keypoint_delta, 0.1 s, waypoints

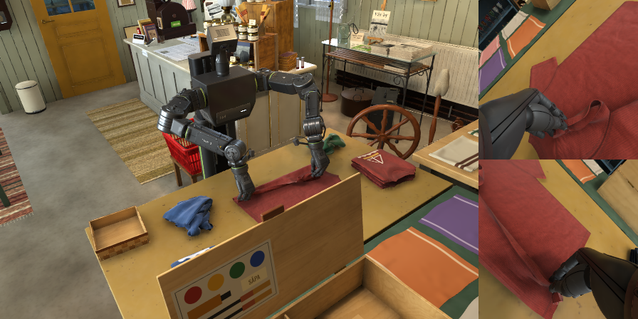R -39 854 1138, -20 93 30, 51 36 -78, 0, tips 12 33 105, 19 43 106, 3 42 106, -11 38 102, -24 40 92. L 245 838 1244, -20 93 30, -51 -36 78, 0, tips 14 -37 105, 19 -45 106, 7 -45 106, -10 -38 103, -23 -40 92. Base. Camera 888, -4 52 86, 100 8 0

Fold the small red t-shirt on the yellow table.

R501501498498498505498499505t507543472i496475486m502487493r500500500l500500500 L500502500t507455471i496527486m497513493r500500500l500500500 B500500500
